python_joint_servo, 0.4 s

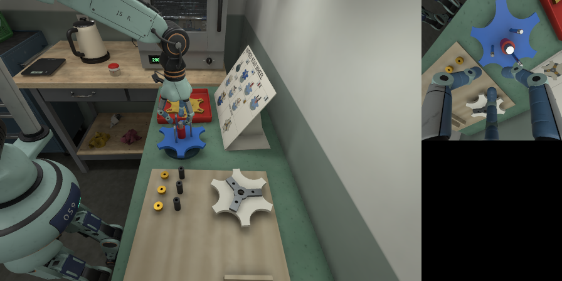R joints -26 21 98 -3 57 5, 443 215 187, 0 0 -100, 92 38 0, 39, tips 0 -28 146, 23 14 146, -24 14 146. Torso joints 315. Base. Camera 539 -347 631, 2 72 -70, 100 0 3
arm.servo_j([-0.457, 0.362, 1.717, -0.044, 0.994, 0.089])
arm.gripper.move(0.039)
arm.move_thumb(0.000, -0.028, 0.146)
arm.move_index(0.023, 0.014, 0.146)
arm.move_middle(-0.024, 0.014, 0.146)
torso.move(0.315)
base.move(0.000, 0.000, 0.000)

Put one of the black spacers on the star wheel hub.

arm.servo_j([-0.275, 0.336, 1.821, -0.035, 0.916, -0.671])
arm.gripper.move(0.028)
arm.move_thumb(0.000, -0.025, 0.147)
arm.move_index(0.022, 0.012, 0.147)
arm.move_middle(-0.022, 0.012, 0.147)
